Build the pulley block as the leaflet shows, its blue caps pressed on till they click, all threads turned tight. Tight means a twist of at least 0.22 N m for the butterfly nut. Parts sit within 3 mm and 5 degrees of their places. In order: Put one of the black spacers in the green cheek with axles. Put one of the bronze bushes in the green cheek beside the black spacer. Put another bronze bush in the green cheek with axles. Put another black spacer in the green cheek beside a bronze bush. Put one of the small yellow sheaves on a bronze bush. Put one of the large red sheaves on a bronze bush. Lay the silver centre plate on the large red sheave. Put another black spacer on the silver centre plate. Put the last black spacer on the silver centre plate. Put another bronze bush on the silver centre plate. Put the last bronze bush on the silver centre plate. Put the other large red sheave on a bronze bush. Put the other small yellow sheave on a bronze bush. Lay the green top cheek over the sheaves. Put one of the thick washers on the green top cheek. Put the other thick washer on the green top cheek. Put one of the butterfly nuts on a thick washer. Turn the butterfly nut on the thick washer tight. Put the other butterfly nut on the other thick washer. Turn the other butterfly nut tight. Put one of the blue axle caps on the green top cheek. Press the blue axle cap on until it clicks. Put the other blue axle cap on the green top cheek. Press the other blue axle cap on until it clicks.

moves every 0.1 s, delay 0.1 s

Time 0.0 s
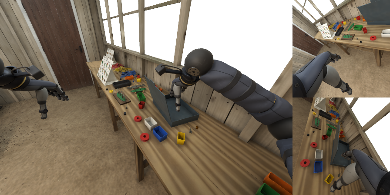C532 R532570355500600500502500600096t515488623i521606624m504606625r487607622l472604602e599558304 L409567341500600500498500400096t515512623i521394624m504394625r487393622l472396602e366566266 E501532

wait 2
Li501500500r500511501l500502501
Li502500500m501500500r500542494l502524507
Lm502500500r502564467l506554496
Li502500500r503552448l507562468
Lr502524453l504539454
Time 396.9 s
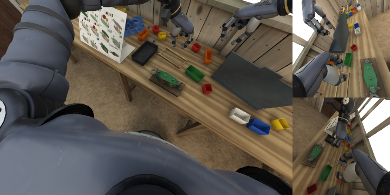C566 R581577347500600500432500573024t515527624i523566626m506566625r490540566l478539559e627551261 L541595364500600500401500514024t515473624i524434625m506434625r490460566l479461560e444542342 E520566

L517463529e533485496
L512471524501499500500
L507479516
L503490507
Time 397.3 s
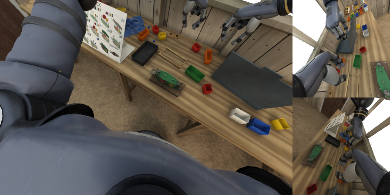C566 R581577347500600500432500573024t515527624i523566626m506566625r490540566l478539559e627551260 L549579375500600500401500511024t515473624i524434625m506434625r490460566l479461560e458536340 E520566

hold
hold
hold
hold
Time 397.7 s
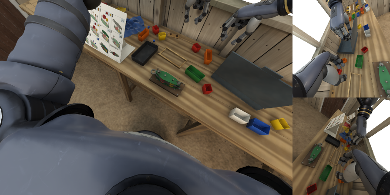C566 R581577347500600500432500573024t515527624i523566626m506566625r490540566l478539559e627551260 L550577377500600501401500511024t515473624i524434625m506434625r490460566l479461560e460535340 E520566

hold
B500500507
B500500520
R498500501 L498500500 B500500536
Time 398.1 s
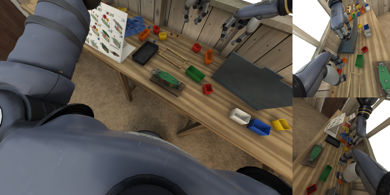C566 R581577347500600500432500573024t515527624i523566626m506566625r490540566l478539559e627551260 L549577377500600501401499511024t515473624i524434625m506434625r490460566l479461560e461535340 E520566

L496500501 B500500550
L496500502 B500500560
R497500501 L497500501 B500500568
B500500572
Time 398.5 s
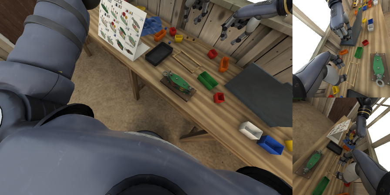C566 R581577347500600500432500573024t515527624i523566626m506566625r490540566l478539559e628551257 L549577377500600501401500511024t515473624i524434625m506434625r490460566l479461560e463535341 E520566

B500500573
L500499499 B500500570
B500500564
B500500554
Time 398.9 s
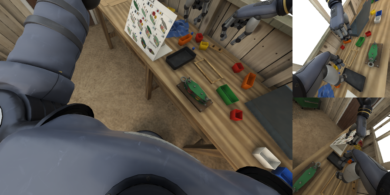C566 R581577347500600500432500573024t515527624i523566626m506566625r490540566l478539559e628551257 L549577377500600501401500511024t515473624i524434625m506434625r490460566l479461560e463535341 E520566

B500500542
L502500498500500500500 B500500528
R502499498 B500500514
R503499498 L503500499 B504500503
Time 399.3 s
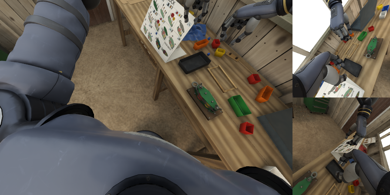C566 R581577347500600500432500573024t515527624i523566626m506566625r490540566l478539559e627551260 L549577377500600500401500511024t515473624i524434625m506434625r490460566l479461560e461535340 E520566

B511500499
L502500501 B521500499
B531500499
B539500499
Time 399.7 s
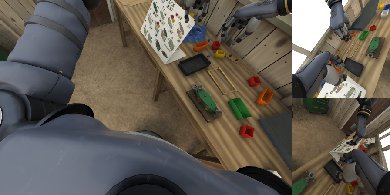C566 R581576347500600501432500573024t515527624i523566626m506566625r490540566l478539559e626551260 L550576378500600501401500511024t515473624i524434625m506434625r490460566l479461560e460535340 E520566

B546500500
B553500500
B558500500
B561500500
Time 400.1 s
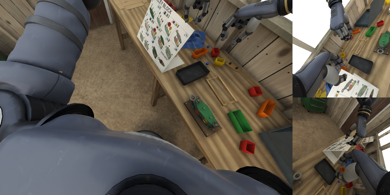C566 R581577347500600500432500573024t515527624i523566626m506566625r490540566l478539559e627551261 L550577377500600501401500511024t515473624i524434625m506434625r490460566l479461560e460535340 E520566

B562500500
R500501501 B563500500
B562500500
B560500500
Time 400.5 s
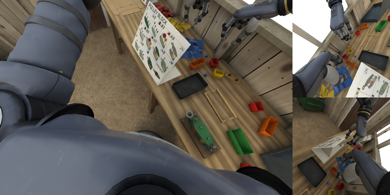C566 R581577347500600500432500573024t515527624i523566626m506566625r490540566l478539559e626551257 L549577377500600500401500511024t515473624i524434625m506434625r490460566l479461560e459535336 E520566

B556500500
B550500500
B543500500
B536500500
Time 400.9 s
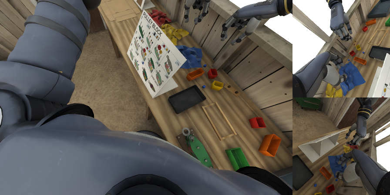C566 R581577347500600500432500573024t515527624i523566626m506566625r490540566l478539559e626551257 L549577377500600500401500511024t515473624i524434625m506434625r490460566l479461560e459535337 E520566

B527500500
B518500500
hold
hold
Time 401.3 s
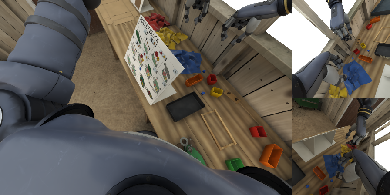C566 R581577347500600500432500573024t515527624i523566626m506566625r490540566l478539559e626551259 L549577377500600500401500511024t515473624i524434625m506434625r490460566l479461560e460535339 E520566

hold
hold
hold
hold
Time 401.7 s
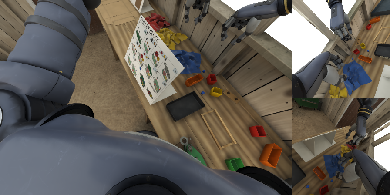C566 R581577347500600500432500573024t515527624i523566626m506566625r490540566l478539559e627551261 L550576377500600501401500511024t515473624i524434625m506434625r490460566l479461560e460535341 E520566

R500503501500504500500t500498500i500502500m500502500
R500506499500508500500
R500509498500513500500
R501511499500517500500
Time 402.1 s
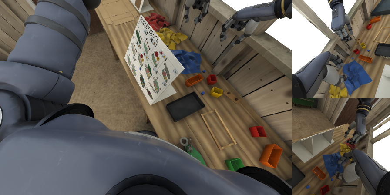C566 R582579347500600500438500578027t515526624i523568626m506568625r490540566l478539559e627551259 L549577377500600500401500511024t515473624i524434625m506434625r490460566l479461560e460535340 E520566

R501513501500518500500
R501514501500518500500
R501514500500518500500
R501514500500518500500
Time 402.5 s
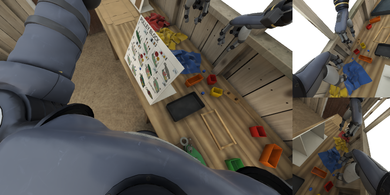C566 R582584347500600500461500592028t515525624i523568626m506568625r490540566l478539559e629553256 L549577377500600500401500511024t515473624i524434625m506434625r490460566l479461560e460535340 E520566

R501516499500519500500
R502518499500519500500
R503521499500518500500e500504499
R503523499500518500500e499504501
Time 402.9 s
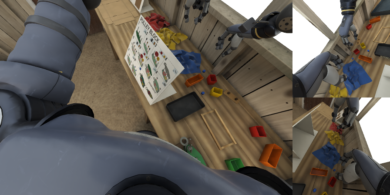C566 R583592347500600500488500599028t515525624i523568626m506568625r490540566l478539559e629555256 L550577377500600500401500511024t515473624i524434625m506434625r490460566l479461560e460535340 E520566

R503526497500519499500
R504529497500519499500
R505531498500518500500
R506533499500518500500
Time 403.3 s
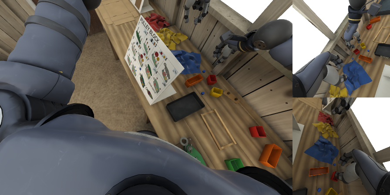C566 R585606346500600500519500598028t515525624i523568626m506568625r490540566l478539559e628560256 L550577377500600500401500511024t515473624i524434625m506434625r490460566l479461560e460535340 E520566

R507533503500519500500
R508531507500519500500
R509529511500518500500e490511515
R510527514500518500500
